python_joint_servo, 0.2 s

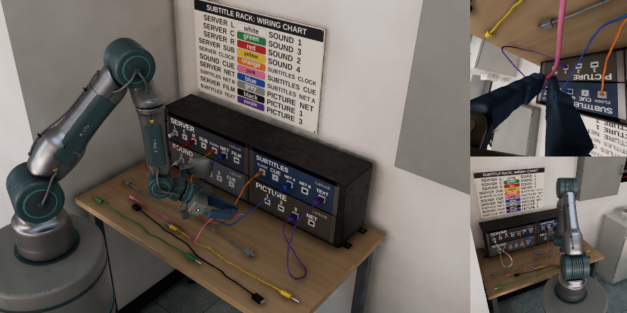R joints 33 39 139 21 -57 8, 439 -357 167, 50 -69 -52, 84 52 14, 10. Torso joints 232. Base. Camera -738 -980 1170, 76 40 -52, 46 -89 -1
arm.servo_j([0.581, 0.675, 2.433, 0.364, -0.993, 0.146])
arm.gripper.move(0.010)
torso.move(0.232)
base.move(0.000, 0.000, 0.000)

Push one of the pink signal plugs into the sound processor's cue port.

arm.servo_j([0.508, 0.697, 2.439, 0.251, -1.020, 0.168])
arm.gripper.move(0.007)
